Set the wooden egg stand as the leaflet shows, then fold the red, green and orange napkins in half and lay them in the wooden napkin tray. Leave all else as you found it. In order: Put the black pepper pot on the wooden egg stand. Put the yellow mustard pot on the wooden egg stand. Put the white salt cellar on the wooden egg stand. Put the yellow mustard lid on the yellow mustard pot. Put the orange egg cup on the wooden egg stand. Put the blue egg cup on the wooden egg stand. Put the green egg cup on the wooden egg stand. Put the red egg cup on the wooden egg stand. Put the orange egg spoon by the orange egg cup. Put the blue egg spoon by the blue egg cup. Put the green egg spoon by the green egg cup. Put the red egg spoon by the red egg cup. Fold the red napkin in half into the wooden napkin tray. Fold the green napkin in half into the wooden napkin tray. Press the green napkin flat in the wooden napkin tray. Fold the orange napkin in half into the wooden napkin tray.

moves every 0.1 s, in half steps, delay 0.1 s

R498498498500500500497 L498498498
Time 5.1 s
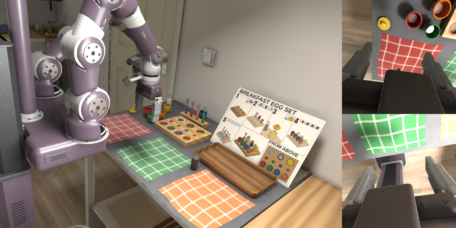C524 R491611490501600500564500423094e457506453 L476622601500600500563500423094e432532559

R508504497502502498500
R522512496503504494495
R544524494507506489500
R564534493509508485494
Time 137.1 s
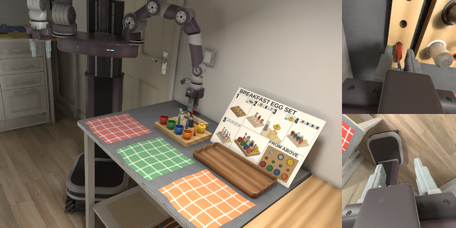C524 R361589576500600499400500495055e363478618 L550650601499600500423499437026e524530615

L496498502
L496498502500500498474
hold
L498498500
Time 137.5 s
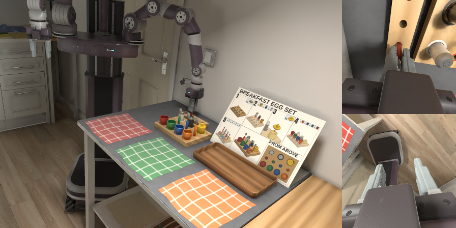C524 R361590576500600499400500495055e363478618 L550650601500600500423500437011e524530615

hold
hold
hold
L498480502
L498460502
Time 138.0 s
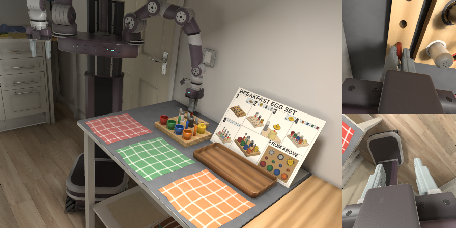C524 R361590576500600499400500495055e363478618 L550650601500600500423500437011e524530615

L500436500
L498420500
L492414497
L483418489
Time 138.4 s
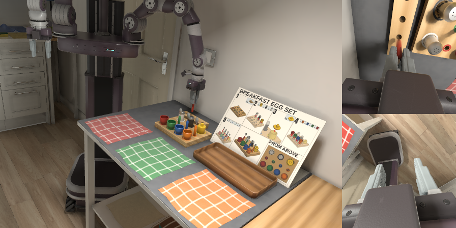C524 R361590576500600500400500496055e363478618 L550636601501600500423500437011e521520616

L462444473
L440472459
L430490450
L427496448500500502500
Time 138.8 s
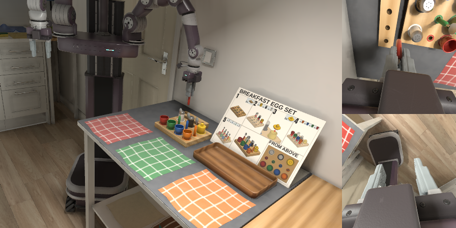C524 R361589576500600499400500495055e363478618 L541626595501600500423501436011e513509614

L425500448
L428504450
L440526461
L455548472
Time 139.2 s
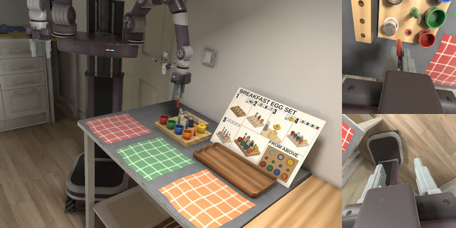C524 R361590576500600499400500495055e363478618 L526627583500600501423501436011e505508606

L475560484
L490560497
L498548502
L498532502
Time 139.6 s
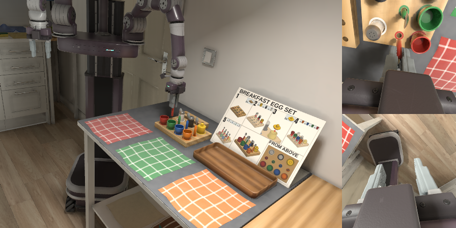C524 R361590576500600499400500495055e363478618 L522640580499600501423500436011e505517599

L496514502
hold
L498498502
hold
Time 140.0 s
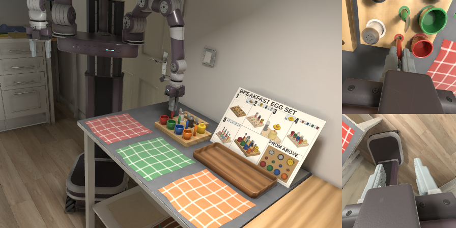C524 R361590576500600499400500496055e363478618 L522643580500600500423500436011e506521598

hold
L500502502
L500506502
L500508502
L498508500
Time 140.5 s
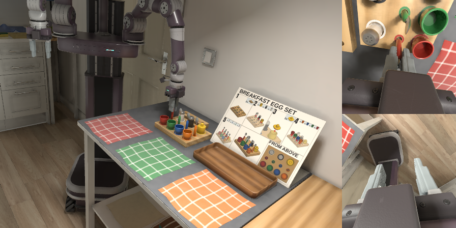C524 R361590576500600499400500495055e363478618 L522644580500600500423500436011e506522598

L498506500
L498506502
L498508502
L498508502
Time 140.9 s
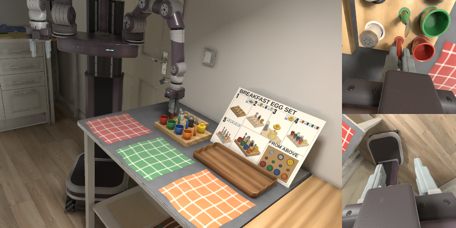C524 R361590576500600499400500495055e363478618 L522646580500600500423500436011e506523597

L498506502
L498506502
L498508502
L498508502
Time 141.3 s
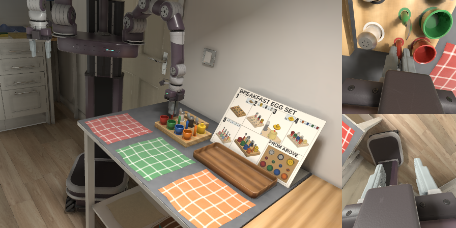C524 R361590576500600499400500495055e363478618 L522648580500600500423500436011e507525597

L500508502
L500506502
L498506502
L498506502
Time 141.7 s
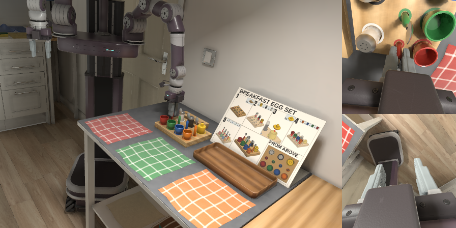C524 R361590576500600499400500495055e363478618 L522650580500600500423500436011e507527597

L498498502
hold
hold
hold
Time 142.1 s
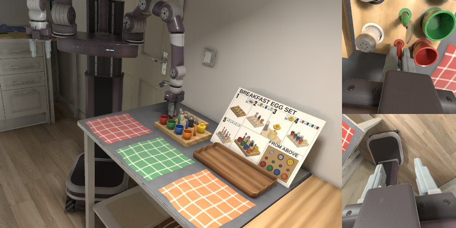C524 R361590576500600500400500495055e363478618 L522650580500600500423500436011e507527597

hold
hold
L498498502500500500511
hold
hold
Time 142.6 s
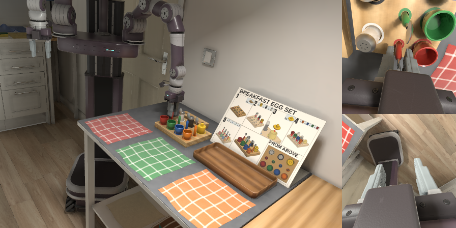C524 R361590576500600499400500495055e363478618 L522650580500600500423500436022e507527597

hold
R500500502500498500500 L498488502
R506504501500494500500 L498472502
R512508499500488500500 L500448502
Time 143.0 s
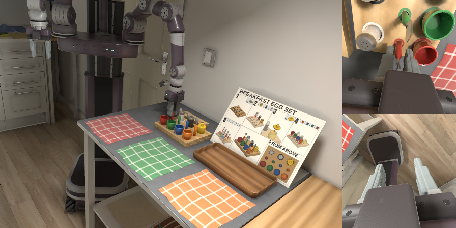C524 R361590576500600500400500494055e363478618 L522648580499600500423500436022e507526597

R518512496500482500500 L500422500500500500503
R522514494500480500500 L496410500500502500504
R526516494498478498500 L488418499500508500500
R526518496498478498500 L480440496500516500503
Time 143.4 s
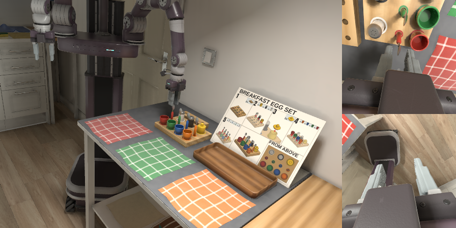C524 R366593575500600500402500481055e365479615 L522633580500600500422500437026e503514600

R526516496500478500500 L469466495500526502500
R526516496500476500500 L465484493500534502500
R526516494500476498500 L461492491502536500500
R526516494500478498500 L459494491500536500505
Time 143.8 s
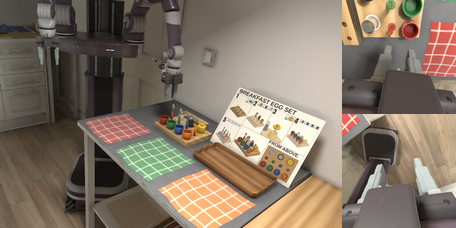C524 R372597573500600500407500464055e368481611 L515626579500600500411500455029e498506602

R524516496500478498500 L459494491500536500500
R524516496498478498500 L459492493500536500500
R526516496498478500500 L459492493500536502500
R526514496500478500500 L461494493500536502505
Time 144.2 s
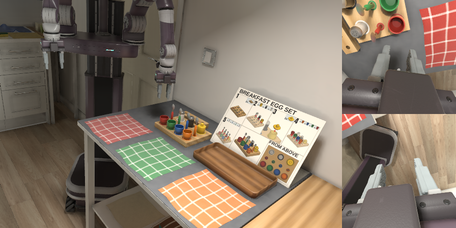C524 R377600572500600500414500449055e371484607 L507625576500600500402500480034e492504599

R526516494500478498500 L461494491500536500500
R526516494500478498503 L459494491500536500503
R526516496500476500500 L459494491500536500500
R526516496498476500500 L459494491498536502500
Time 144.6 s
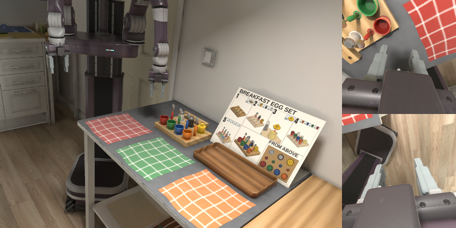C524 R383604570500600500424500436058e374487604 L498624574500600500400500507042e487503598

R526516496498478498500 L461494491498536502500
R526516494500478498500 L461494491500536500504
R526516494500478500500 L461496493500536500500
R526516494500478500500 L461498493500536502500
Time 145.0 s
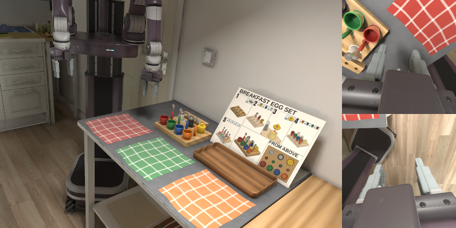C524 R389608569500600500436500423058e378490600 L490623572500600500406500534046e481502596

R526516496500478498500 L463498493500536502500
R526514496500478498500 L463498493500536500504
R524516496500476500500 L463500493500536500500
R526516494498476500500 L463500493500536500500
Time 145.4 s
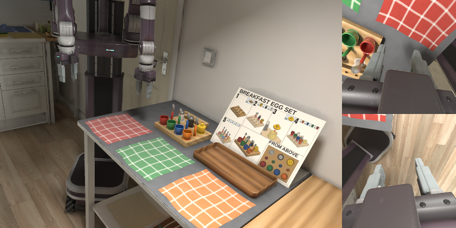C524 R395612567500600500450500414058e382493597 L482623570500600500419500558050e476502595

R526516494500478498500 L465500493500534502500
R526514494500478498500 L465500493498534502503
R526516496500478500500 L465500493498536500500
R526516496498478500500 L463498495500536500500
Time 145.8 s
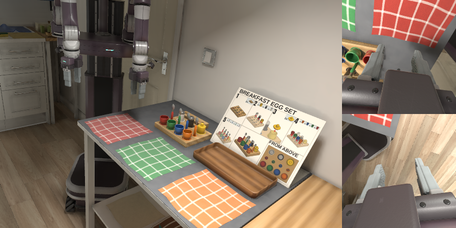C524 R401615565500600500465500406058e386497595 L475624568500600500437500577053e471502593

R526516494498478498500 L463498493500536500500
R524516494500478498500 L463500493500536500504
R526516494500478498500 L465500493500536502500
R526516496500478500500 L465500493500536502500
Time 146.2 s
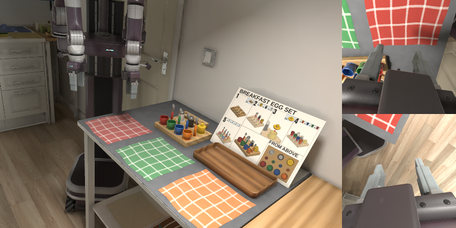C524 R407619564500600500482500402058e391501593 L467624566500600500460500592057e465502592

R526516496500478500500 L465500491498534500500
R524514496500478500500 L465498493498532500503
R520512496498482498500 L469498495500530500500
R518510496498486498503 L476500496500524502500
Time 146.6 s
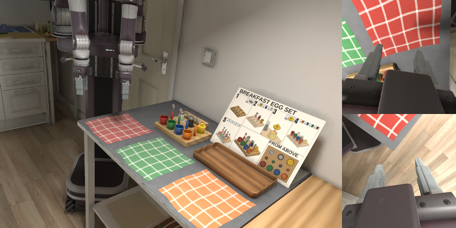C524 R412623562499600500498500400058e395505591 L460624564500600500484500599060e460503591

R512506499500490500500 L484500497500516502500
R506502499500492500500 L490498499500510500500
hold
hold
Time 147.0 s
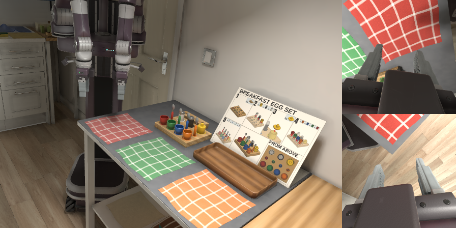C524 R415624562500600500505500400061e397507590 L457624563500600500496500600060e458503591

hold
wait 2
B500500501
B499498504
B499495509
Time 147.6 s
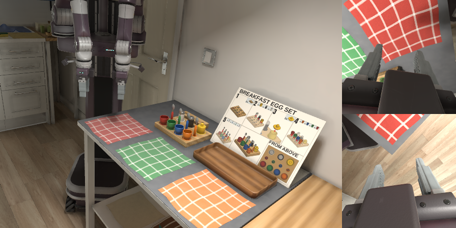C524 R415624562500600500505500400061e397507590 L457624564500600500495500600060e458503591

B498493514
B497491519
B496488524
B496485529
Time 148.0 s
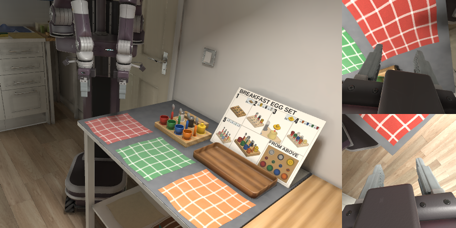C524 R416624563500600500510500400061e397507591 L458624567500600500491500600060e458503593

B496483534
B495481538
B494478543
B494476547
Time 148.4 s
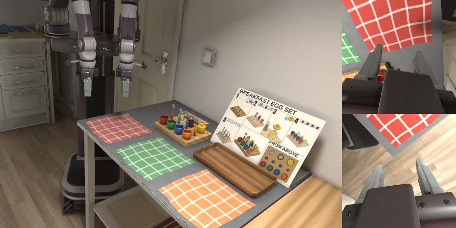C524 R419624565500600500520500402061e397507591 L460624574500600500480500598060e457503599

B494474551
B493472555
B492470559
B492468563
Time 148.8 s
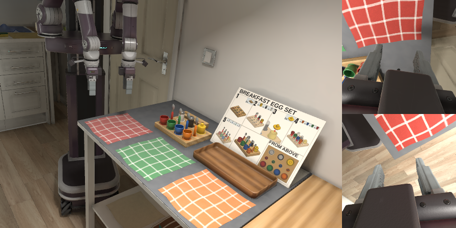C524 R422624569500600500535500406061e396507591 L462624584500600500465500594060e454503609

B492467567
B492465570
B491463573
B491462575
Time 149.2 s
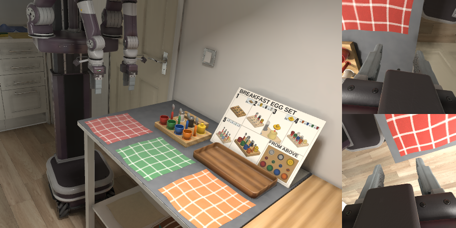C524 R425624576500600500554500416061e396507592 L461624598500600500447500585060e449503621

B491461578
B491460579
B491458582
B491458584
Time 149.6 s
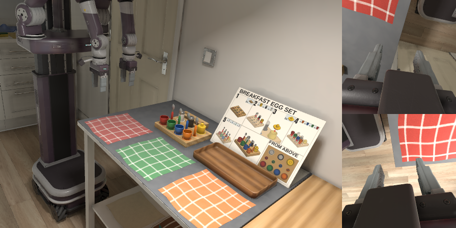C524 R427624583500600500572500430061e395507592 L457624614500600500429500570060e441503633

B490457586
B490457585
B490455587
B490455588
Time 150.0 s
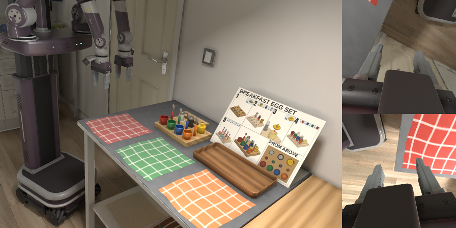C524 R428624592500600500587500451061e394507592 L449624629500600500413500550060e428503643

B490455589
B491455588
B491456587
B490457586
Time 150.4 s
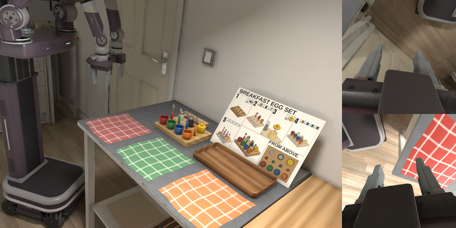C524 R425624601500600500597500475061e393507592 L436624642500600500403500525060e413503650

B490457586
B491457585
B491458582
B490458582
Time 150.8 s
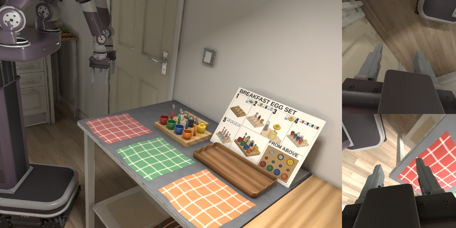C524 R421624609500600500600500501061e392507592 L421624651500600500400500500060e396503653

B491460579
B491461577
B491463573
B491464572
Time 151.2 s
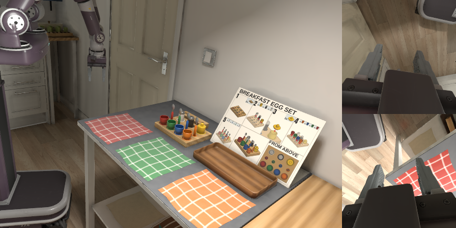C524 R416624614500600500597500524061e391507592 L406624656500600500403500476060e381503652

B492466568
B492467566
B493469561
B493471557
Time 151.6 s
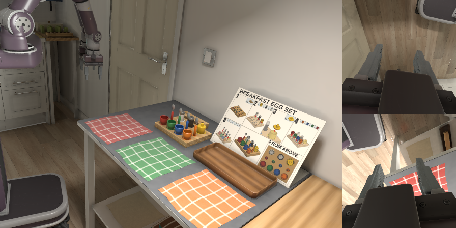C524 R410624618500600500590500543061e391507591 L392624657500600500410500457060e368503648

B493473554
B494475550
B494477545
B494479541
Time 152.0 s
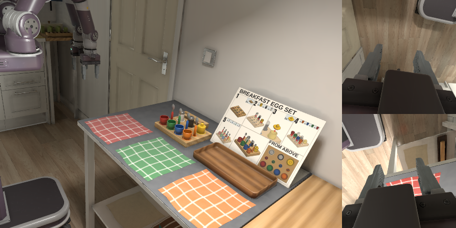C524 R405624621500600500582500557061e390507591 L381624656500600500417500444060e359503643

B495482537
B496484531
B496487526
B497489522
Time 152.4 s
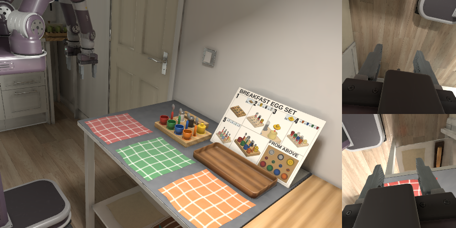C524 R402624622500600500576500565061e390507590 L374624654500600500424500435060e353503639

B498492517
B499494512
B499497507
hold
